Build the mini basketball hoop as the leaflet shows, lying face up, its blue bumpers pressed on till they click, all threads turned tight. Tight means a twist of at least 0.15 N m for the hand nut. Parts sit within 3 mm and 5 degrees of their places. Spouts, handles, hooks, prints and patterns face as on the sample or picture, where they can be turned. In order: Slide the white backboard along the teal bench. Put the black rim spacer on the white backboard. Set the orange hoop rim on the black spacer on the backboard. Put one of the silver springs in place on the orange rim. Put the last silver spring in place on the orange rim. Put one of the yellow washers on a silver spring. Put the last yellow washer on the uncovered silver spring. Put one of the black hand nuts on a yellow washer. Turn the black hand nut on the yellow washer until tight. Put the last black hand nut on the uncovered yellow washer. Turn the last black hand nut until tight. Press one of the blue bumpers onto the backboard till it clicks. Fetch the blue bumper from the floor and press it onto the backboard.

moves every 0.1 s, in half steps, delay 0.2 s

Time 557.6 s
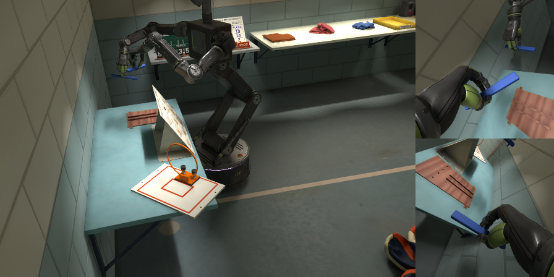C530 R346701830482598489509490401015t515531624i522561625m506561625r490543556l478541551e392648920 L384665762476597498588521457015t515469624i524439625m505439625r490458556l478458551e470671731

Lt502473489m500512495r500499500 B512516509
Rt503528489i499484494 B516521512
L504498496502502500500 B520527515
B524531518
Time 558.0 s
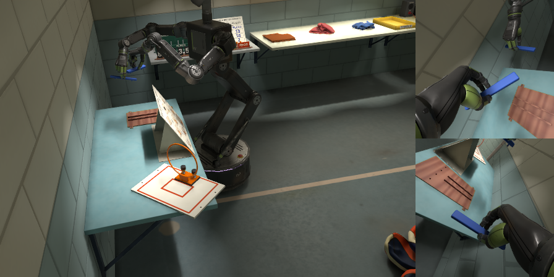C530 R345701820482598488511490401015t515531624i522561625m506561625r490543556l478541551e390648909 L385665754476597497589521459015t515469624i524439625m506439625r490457556l478458551e472671723

B527535521
B530540523
B532544525
B535547527
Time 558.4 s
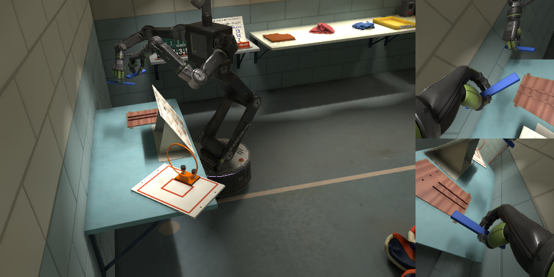C530 R346700798482598488515490402015t515531624i523561625m506561625r490543556l478541551e386648891 L388665733476597497590521463015t514469624i524439625m506438625r490457556l478458551e476671708

B538550529
B540553530
B541556532
Rt502528489 B542557533
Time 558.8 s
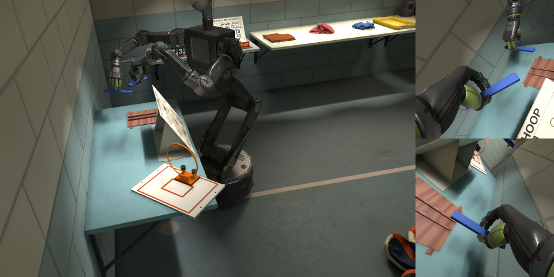C530 R349700755484598486524490403015t515531624i523561625m506561625r490543556l478541551e381648847 L398665695477597494593521471015t514469624i524439625m506438625r490457556l478458551e489671674

B543558534
B543559534
B543559534
B543558533
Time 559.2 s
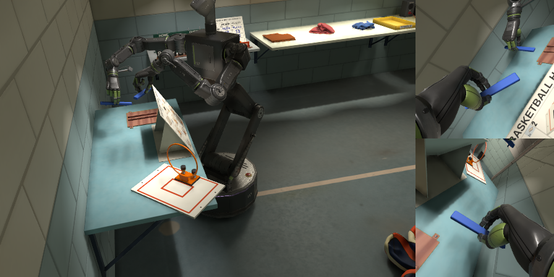C530 R358701710485598485534490406015t515531624i523561625m506562625r490543556l478541551e380648804 L412665655477597492596521481015t514469624i524439625m506438625r490457556l478458551e505671643

B542557533
B541557533
B540555531
B539552530
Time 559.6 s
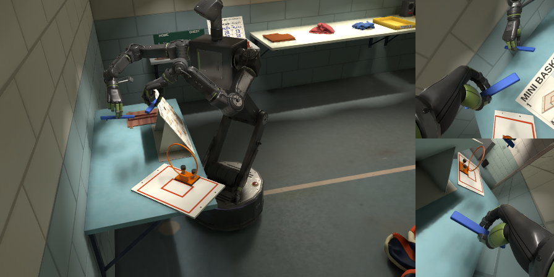C530 R371701665487598483543490410015t514531624i523561625m506562625r490543556l478541551e383648761 L430665616478597490597521491015t514469624i524439625m506438625r490457556l478458551e524671614

B536548528
B533545526
B531542524
B529538522
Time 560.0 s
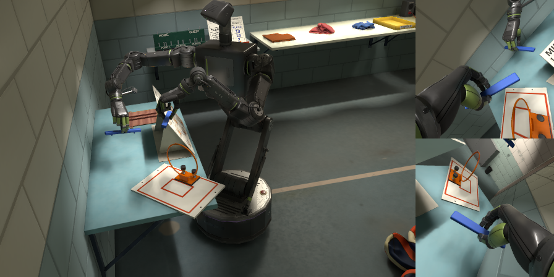C530 R386701627488598482551491414015t514531624i523561625m506562625r490543556l478541551e390648725 L450665583479597488598521499015t514469624i524439625m506438625r490457556l478458551e543671591

B526533519
B522528516
B518523514
B514518511
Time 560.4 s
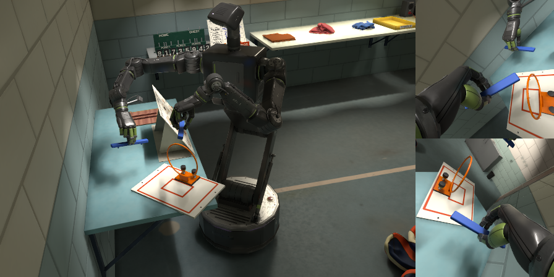C530 R398700603489598482556491417015t514531624i523561625m506562625r490543556l478541551e395648705 L464665563480597487598521505015t514469624i524439625m506438625r490457556l478458551e554671578

B510513508
B505508504
hold
hold
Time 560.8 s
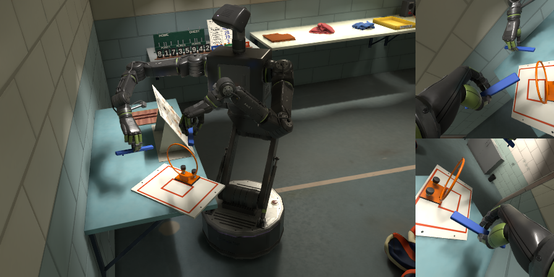C530 R406700589490598481559491420015t514531624i523561625m506562625r490543556l478541551e399648690 L473665551480597486597521508015t514469624i524439625m506438625r490457556l478458551e563671569

hold
hold
hold
hold
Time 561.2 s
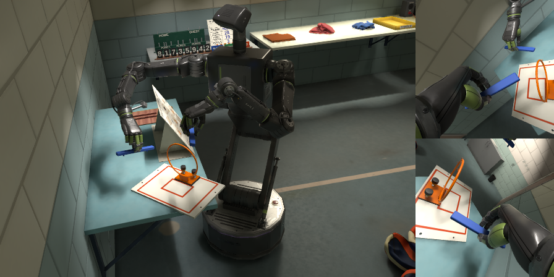C530 R406700589490598481559490420015t514531624i523561625m506562625r490543556l478541551e399648691 L473665552480597486597521508015t514469624i524439625m506438625r490457556l478458551e563671569

hold
hold
hold
hold
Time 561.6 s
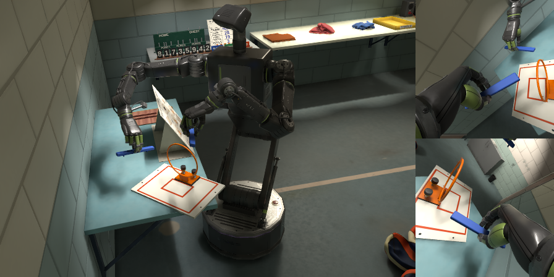C530 R406701589490598481559490420015t514531624i523561625m506562625r490543556l478541551e399648690 L473665551480597486597521508015t514469624i524439625m506438625r490457556l478458551e563671569

R506512506503494499500 L507516500501506498500
R512530512507490500500 L510538499500512496500
R517548515513484498500 L515564498501520491500
R519556518515480498500 L518580497502526489500
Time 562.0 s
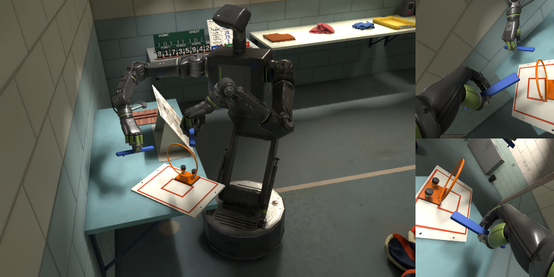C530 R406702589491598481560491421015t514531624i523561625m506562625r490543556l478541551e399648690 L473666551481597487598520507015t514469624i524439625m506438625r490457556l478458551e563671569

R521560519515480498500 L519592495503530488500
R520562521515480498500 L520596498502532485500
R520562521515478498500 L520598498502534485500
R518560520514478499500 L520598498501534487500
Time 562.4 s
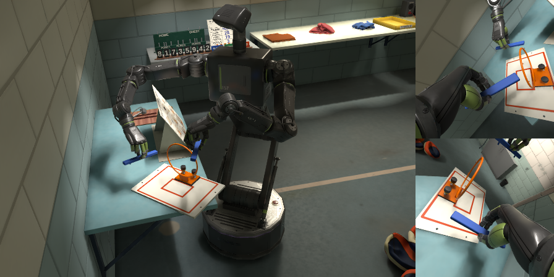C530 R410716593495600492571498430015t514531624i523561625m506562625r490543556l478541551e400653685 L477686550487599491598511486015t514469624i524439625m506438625r490457556l478458551e567679572

R519560518513480498500e506520471 L520598498501532487500
R518562517513484498500t502527489e507520469 L520600498502532485500
R510554511507490500500e506520474 L520598498501532487500
R504544505 L517598499502528489500t504473489
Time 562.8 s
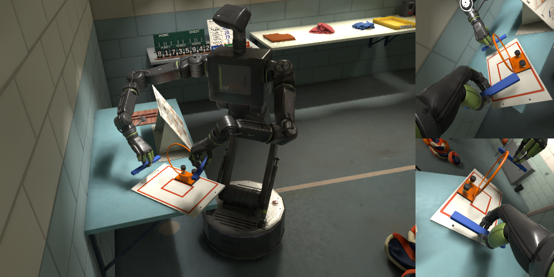C530 R413728597497600501580503441015t514531624i523561625m506562625r490543556l478541551e400657680 L481705550495600494594503465015t514469624i524439625m506438625r490457556l478458551e567682573

R503524502 L512598507501518491500t503488495i499508498m500506498
L506592510500510496500
L503574511t500509506i501498503m501498504r500503510l501503509
L501550505t499508505i500500502m500499503
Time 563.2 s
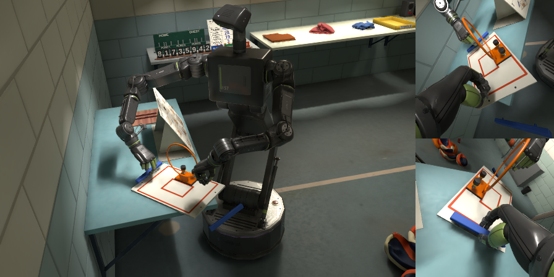C530 R414738599497600504583504444015t514531624i523561625m506562625r490543556l478541551e402660677 L485727550503600496585495448000t515453619i523446623m506447622r490457556l478458551e564685576

L502526504t499505504i500502501m500501502
L502506501t500499501i500504500m500504500
Lt501490497i499505498m500504498r500500499l500499499
Lt502479491i497510495m499509495r500500497l501500497
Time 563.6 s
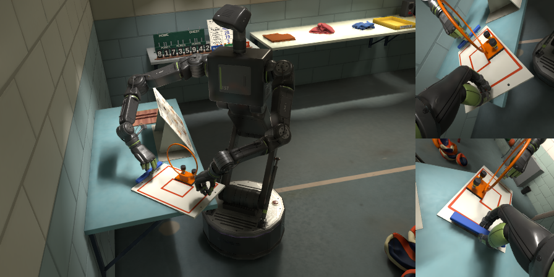C530 R415738599497600504583505444015t514531624i523561625m506562625r490543556l478541551e402660677 L485740551504600496584495446000t515460624i524446626m506446625r490460566l479461559e563689579

L502498501t503477490i497511495m499510495l501500497
Lt502488495i499506498m500506498r500500497l501499497
Lt501497499i500502500m500501500r500500497l501499497
Lt500500499i500501500m499500500
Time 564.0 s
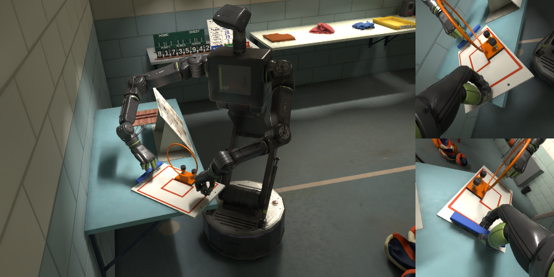C530 R415738599497600504583505444015t514531624i523561625m506562625r490543556l478541551e402660677 L485740551504600496584495446000t515455623i523449625m506449624r490460563l479461557e563689579

Lt500499500m499500500r500500497l500500498
Lr500499498l499499499
R502502501500502500500 Lr500498499
R503508499499506502500 Ll500500501
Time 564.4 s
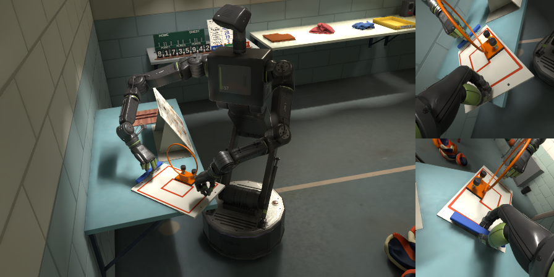C530 R415738599497600504583504444015t514531624i523561625m506562625r490543556l478541551e402660677 L485740551504600496584495446000t515457624i524449625m505449625r490460560l479460554e563689579

R503510499 Lr500499501
R502508501 Lt500497499i499502499m501501499r500500501
R503508502
R503508502
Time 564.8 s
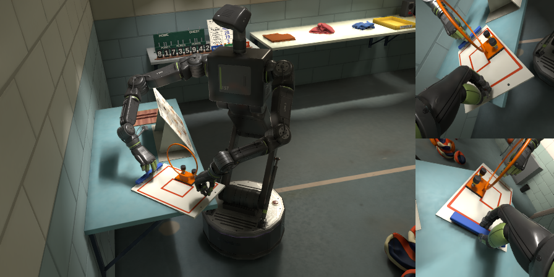C530 R415740599496600503581505442015t514531624i523561625m506562625r490543556l478541551e402661677 L485740551504600496584495446000t515457624i524449625m506449625r490458560l478460554e563689579

R502504501
hold
hold
R502498501
R502496501500502500500
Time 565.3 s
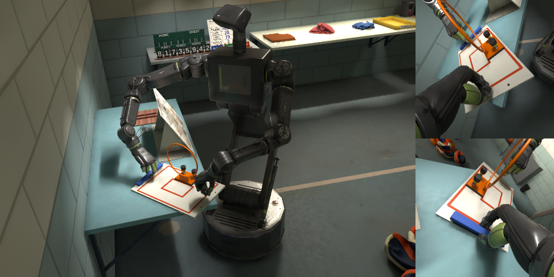C530 R415741599497600503581505442015t513531624i523561625m506562625r490543556l478541551e402662676 L485740551504600496584495446000t515457624i524449625m507448625r490459560l478460555e563689579

hold
R503498502499504502500
R503500502
R503502502
Rt505527489
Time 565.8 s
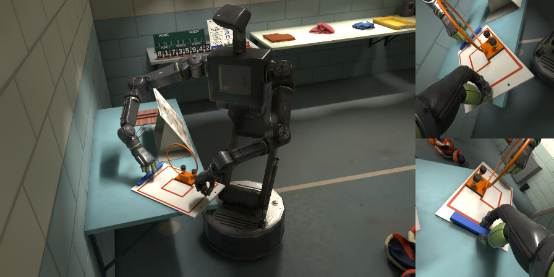C530 R415741598496600503580505441015t513531624i523561625m506562625r490543556l478541551e402662677 L484740551504600496584495446000t515457624i524449625m507448625r490459560l478460555e563689579

hold
hold
R502494501
R502486501
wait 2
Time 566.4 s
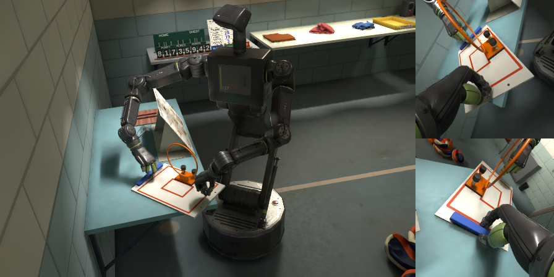C530 R415741599496600503580505440015t513531624i523561625m506562625r490543556l478541551e402662677 L485740551504600496584495446000t515457624i524449625m507448625r490459560l478460555e563689579

hold
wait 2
R502494501
hold
hold
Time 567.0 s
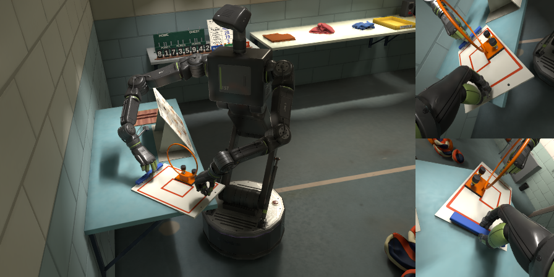C530 R415740599496600503580505440015t514531624i523561625m506562625r490543556l478541551e402661677 L485740551504600496584495446000t515457624i524449625m507448625r490459560l478460555e563689579

hold
R504496500
hold
R504498500
R504500500
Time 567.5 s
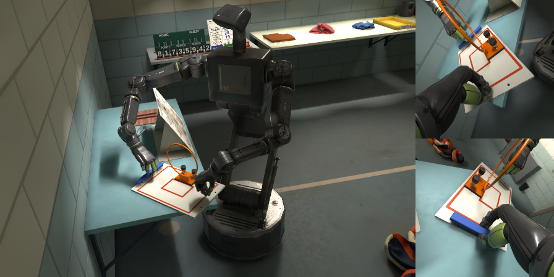C530 R415740599496600503580505440015t514531624i523561625m506562625r490543556l478541551e402661678 L485740551504600496584495446000t515457624i524449625m507448625r490459560l478460555e563689579

R504504500
R502506501
R502506501
R503504502
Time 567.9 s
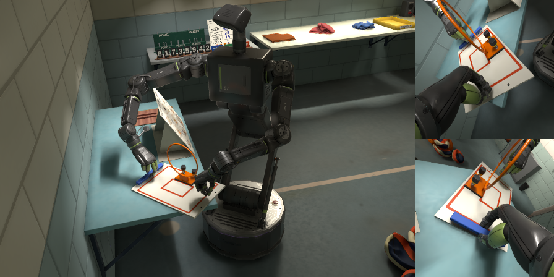C530 R415741598496600503580505440015t514531624i523561625m506562625r490543556l478541551e402662677 L485740551504600496584495446000t515457624i524449625m507448625r490459560l478460555e563689579

hold
hold
hold
R503504499t507537483i498480492m499483492
R503512499t507539481i497479491m499482491
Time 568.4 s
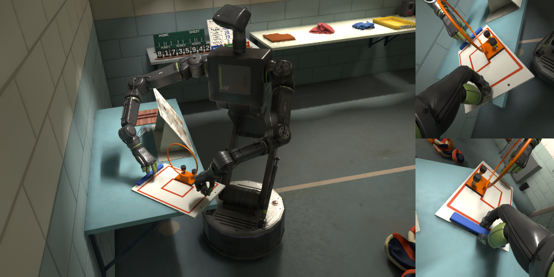C530 R415742599496600503580505440015t514531624i523561625m506562625r490543556l478541551e402662677 L484740551504600496584495446000t515457624i524449625m507448625r490459560l478460555e563689579

R502516501
R503522502t506540480
R502528501
R502534501
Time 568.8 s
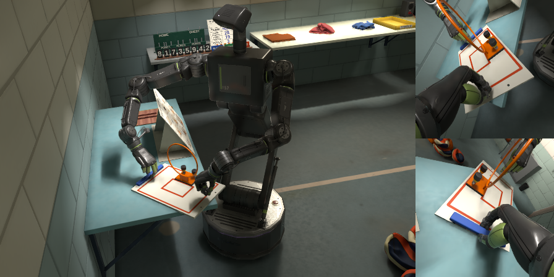C530 R415743599496600503580505440015t514531624i521560625m506561624r490543556l478541551e402663677 L485740552503600496584495446000t515457624i524449625m507448625r490459560l478460555e563689579

hold
R501528503
R500516504
R501504503
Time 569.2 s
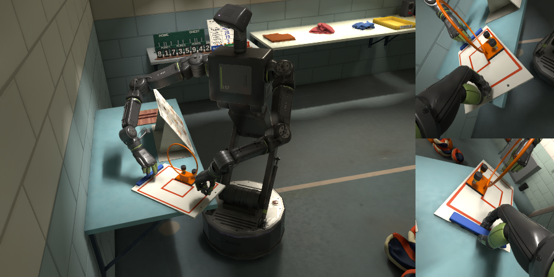C530 R415744598496600502580504440015t514529624i520558624m506559622r490543556l478541551e403664676 L485740552503600496584495446000t515457624i524449625m507448625r490459560l478460555e562689579

R501492503501500498500
R501482503
R502482501
hold
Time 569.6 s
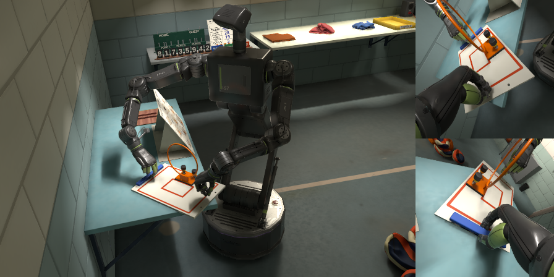C530 R415743598497600503580504441015t514530624i520559624m506560623r490543556l478541551e402663677 L484740551504600496584495446000t515457624i524449625m507448625r490459560l478460555e562689579

R502486501m499483492
hold
hold
hold
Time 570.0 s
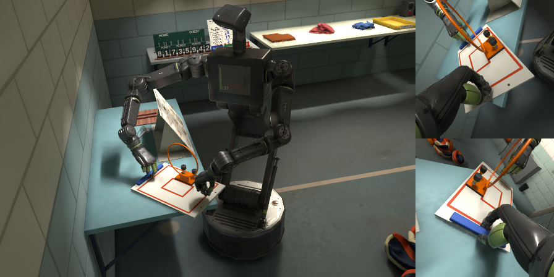C530 R415742598497600503580504441015t514530624i520559625m506560624r490543556l478541551e402663677 L485740551504600496584495446000t515457624i524449625m507448625r490459560l478460555e563689579

R502496501e500496493 L503476502t500499500i499500500m499500500
R502502501t505532487i500484494m500486494e500494493 L506454501t500509501i501491501m500491501r500500502l500500502
Rt501512497i501495498m500495498e500498493 L522446502501494503500t500521501i502481501m501480501r500499503
Rt500499500i500501500m500501500 L545454503501486503500t500524500i501479500m500478500r500499503
R503490502t500497500i499503500m499503500 L572476504501476505500i499483500m500484500r500500502l500500502
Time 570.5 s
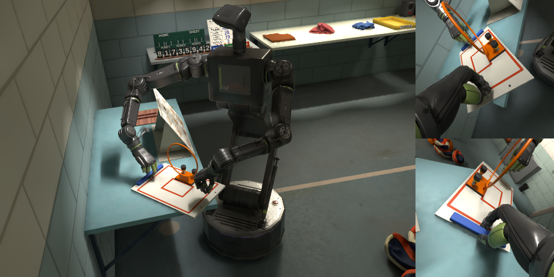C530 R415743599497600503580504440015t514530624i520559625m506560624r490543556l478541551e402662677 L485735551503600496584495446000t515458624i523447625m506447625r490459561l478460555e564688578

R502486501t500496499i498505500m499505500 L593500504504468509500i499491499r500500502
R503472502t501493499i501510500m500510500r500498503l500500503 L605512504503464511500m500497500r500501501l500500502
R503458502t501495500i502507501m501507501r500499503l500499503 L605514504503464511500r500501501
R503442502t501498500i503504500r500498507l501498506 L602514505503464511500t500501500r500501501
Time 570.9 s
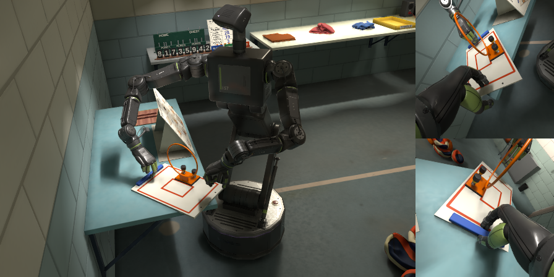C530 R415741598497600502580504440021t514527625i520562625m505563624r490543556l478541551e402662677 L498730552500600497592499461041t515481624i524425626m506425625r490458564l478460558e582693580

R504434505499500497500t501501500i502501500r500500504l500499503 L602514505504464509500l501501501
R510426511496502495500i502500500r500500504 L602514505502464508500r500501501
R517424519493504491500r500500502l500500502 L603516508502464508500
R525418529488504486500r500500502 L601522514502464508500
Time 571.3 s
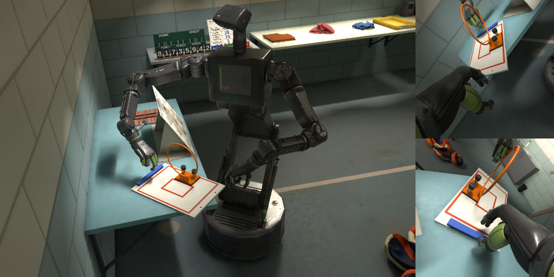C530 R416728599498600502580503440032t515523624i523570625m506570625r490541562l478540556e400656682 L523734553492600498599508491044t515483624i524424625m506424625r490459565l478460559e613696594

R532414536483504481500 L599530522502466508500
R536412540483506478500r500499501l500500502 L595540529503466507500
R535412542483506478500r500499501 L589550534502468504500
R534412541483506478500r500499501l501500501 L580558541503472499500
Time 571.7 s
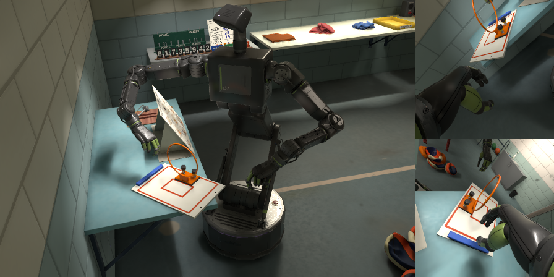C530 R421713604507600493578491438032t515523624i524570625m506570625r490541564l478540558e400652693 L542738555487599496598513514044t515483624i524424625m506424625r490460566l479461560e629692606

R535412539483506478500 L571562545503476499500
R535414539483506478500r500500501l501499500 L564568550504478498500
R533414538483506478500 L559574554504478498500
R534416537484506479500 L553576555503480495500
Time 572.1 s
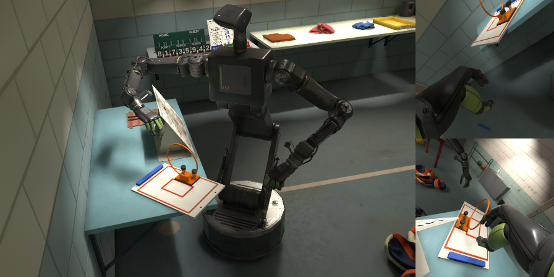C530 R430691613523595478571468438032t515523624i524570625m506570625r490540566l479540559e403644713 L561752565486599495592514537044t515483624i524424625m506424625r490460566l479461560e644684624

R532422533485504482500 L552576554503482495500
R524438526488504486500 L549576555503482495500
R517458519491502488500e517498531 L549576555503482495500e494516561
R508478510 L549576555503482495500
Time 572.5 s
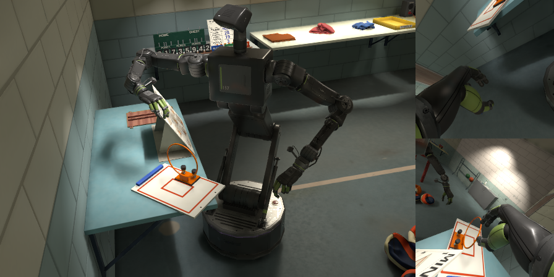C530 R437674621534587466563452440032t515523624i524570625m506570625r490540566l479539559e409639725 L573768577490599496586511551044t515483624i524424625m506424625r490460566l479461560e645685636

R502492501499500497500 L549576555503482495500
L549576555503482495500
L547576554505482496500
L547578554505482496500
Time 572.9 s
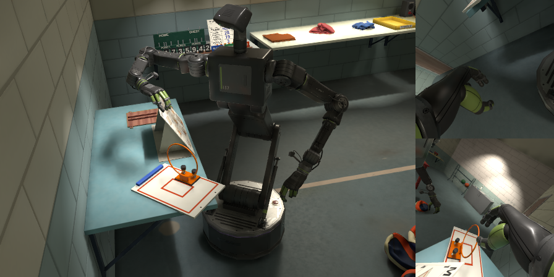C530 R439669623538585463561447441032t515523624i524570625m506570625r490540566l479539559e410640727 L583782588494600496579507561044t515483624i524424625m506424625r490460566l479461560e644687644

L548576552503482495500
L550574553503482495500
L548570549502484497500
L536556540502488497500
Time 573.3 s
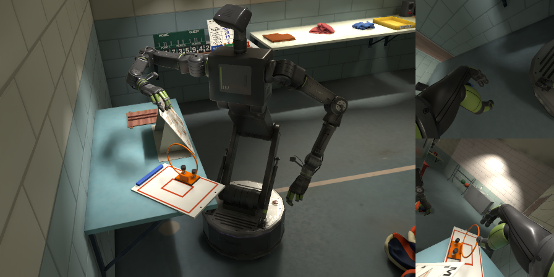C530 R439670623538585463561447441032t515523624i524570625m506570625r490540566l479539559e410640727 L593799600497600498570503571044t515483624i524424625m506424625r490460566l479461560e643688642

L525540529502490497500
L512520514
L505506503
hold
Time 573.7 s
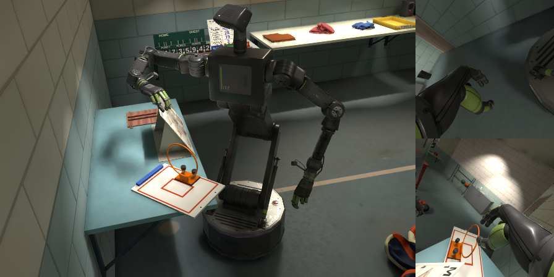C530 R439670623538585463561447441032t515523624i524570625m506570625r490540566l479539559e410640727 L602812610500600500563500578044t515483624i524424625m506424625r490460566l479461560e639694641

hold
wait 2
R500500496 L498500499
R499502495 L498502496
hold
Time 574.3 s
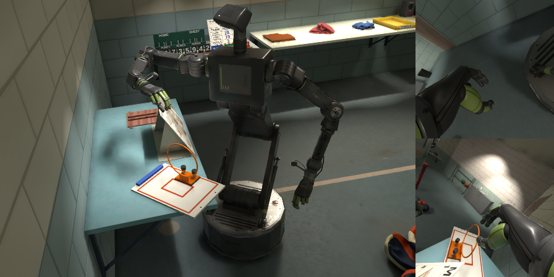C530 R439670623538585463561447441032t515523624i524570625m506570625r490540566l479539559e410640726 L602812610500600500563500578044t515483624i524424625m506424625r490460566l479461560e639694641

hold
hold
B500501499
B500505495
B501512489
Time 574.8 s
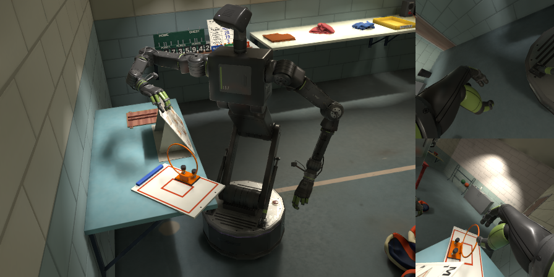C530 R439670623538585463561447441032t515523624i524570625m506570625r490540566l479539559e410640726 L602812609500600500563500578044t515483624i524424625m506424625r490460566l479461560e639694641

L501500498 B502519482
B503525476
B504531470
B505536465
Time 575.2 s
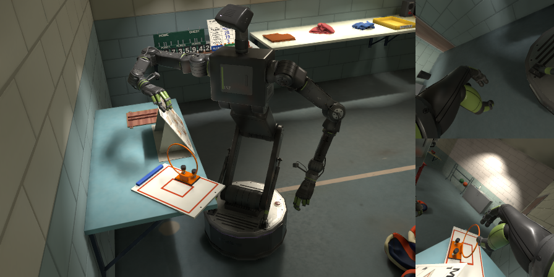C530 R442670624537585462558447438032t515523624i524570625m506570625r490540566l479539559e419640728 L604812604500600499566500575044t515483624i524424625m506424625r490460566l479461560e644694632

B505542460
B506547455
B507552450
B508556446
